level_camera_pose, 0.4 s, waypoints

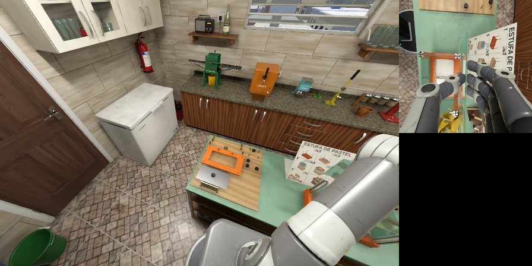R 773 550 317, -20 96 21, 42 -12 90, 0, tips 0 -12 175, 30 10 178, 0 9 178, -30 9 178. Base. Camera 934, 0 72 70, 100 0 0
R693637329480596521542488590000t500500500i500500500m500500500r500500500 B500500500

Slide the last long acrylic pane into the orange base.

R701642322481596522543487589000t500525486i500486494m500486494r500486494
